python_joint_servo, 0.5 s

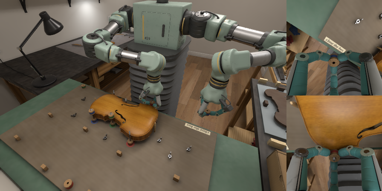R joints 82 -5 -100 102 -131 99 20, 342 118 899, 0 0 -100, -53 -85 0, 24, tips 0 -20 131, 17 10 131, -17 10 132. L joints 71 79 -79 130 -131 105 -5, 337 373 951, 0 0 -100, 91 -40 0, 20, tips 0 18 131, 16 -10 131, -15 -10 132. Torso joints 411. Base. Camera 845 346 1392, -68 -38 -62, -49 87 0
right.servo_j([1.425, -0.090, -1.748, 1.776, -2.284, 1.736, 0.341])
right.gripper.move(0.024)
right.move_thumb(0.000, -0.020, 0.131)
right.move_index(0.017, 0.010, 0.131)
right.move_middle(-0.017, 0.010, 0.132)
left.servo_j([1.240, 1.377, -1.371, 2.277, -2.280, 1.828, -0.094])
left.gripper.move(0.020)
left.move_thumb(0.000, 0.018, 0.131)
left.move_index(0.016, -0.010, 0.131)
left.move_middle(-0.015, -0.010, 0.132)
torso.move(0.411)
base.move(0.000, 0.000, 0.000)

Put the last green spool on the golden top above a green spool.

right.servo_j([1.523, 0.078, -1.684, 1.993, -2.224, 1.791, 0.355])
right.gripper.move(0.040)
right.move_thumb(0.000, -0.028, 0.132)
right.move_index(0.025, 0.015, 0.132)
right.move_middle(-0.025, 0.015, 0.133)
left.servo_j([1.304, 1.077, -1.427, 2.375, -2.369, 1.955, 0.149])
left.gripper.move(0.006)
left.move_thumb(0.000, 0.013, 0.129)
left.move_index(0.007, -0.006, 0.126)
left.move_middle(-0.006, -0.006, 0.127)
